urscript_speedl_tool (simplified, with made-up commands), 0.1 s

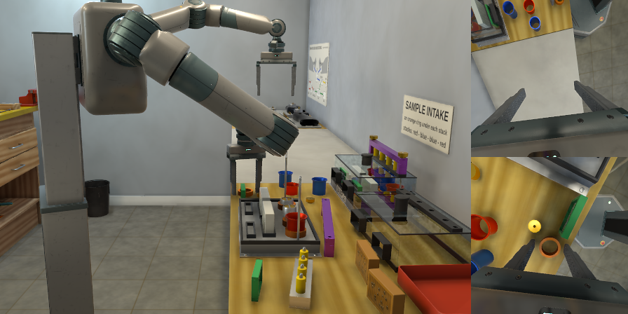R 38 468 1526, 0 100 0, -97 0 -26, 76. L 167 156 1891, 0 100 0, -100 0 6, 128. Base. Camera 483, 0 22 98, 100 0 0

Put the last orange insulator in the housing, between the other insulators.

right: speedl(in_tool([0.000, 0.000, 0.000, 0.00, 0.00, 0.00]), a=5)
right: rq_move(184)
left: speedl(in_tool([0.000, 0.000, 0.000, 0.00, 0.00, 0.00]), a=5)
left: rq_move(0)
set_base([0.000, 0.000, 0.00])
